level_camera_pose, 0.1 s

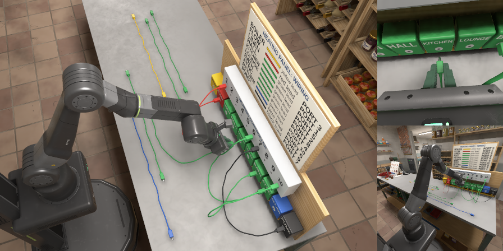R 147 1083 581, 58 79 20, 33 0 -94, 13. Base. Camera 1178, 0 85 52, 100 0 0
R537771395558579520533500406013 B500500500

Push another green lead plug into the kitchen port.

R538771395558579520533500406000
